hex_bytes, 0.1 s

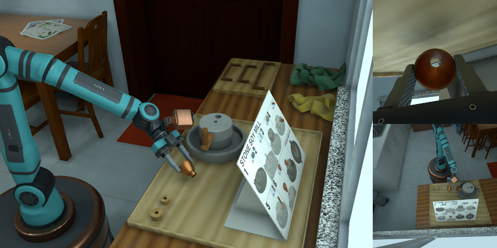R -72 920 1114, 57 61 -55, 70 0 72, 54. Camera 1759, -4 56 83, 100 7 0

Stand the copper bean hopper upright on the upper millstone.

7A28677367DD8D77D98AA
